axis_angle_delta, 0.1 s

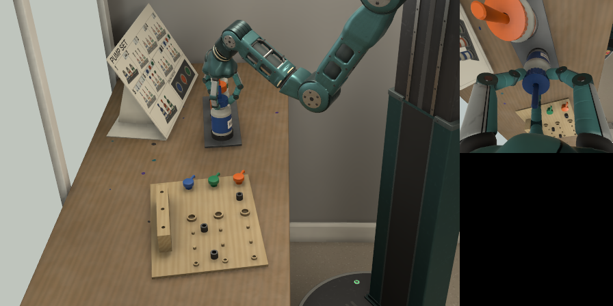R 287 -427 129, 3 -4 -100, -20 98 -4, 39, tips 0 -28 151, 24 14 151, -24 14 151. Base. Camera 1085 1072 1094, -40 -73 -56, -86 51 -5

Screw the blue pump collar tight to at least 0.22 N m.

position: 0.1 0.0 0.0; rotation: 0.00 0.00 -1.00 26.5; gripper: 2.4; thumb: 0.0 2.3 -1.0; index: -2.9 -1.7 -1.7; middle: 2.9 -1.7 -1.7
base: 0.0 0.0 0.0
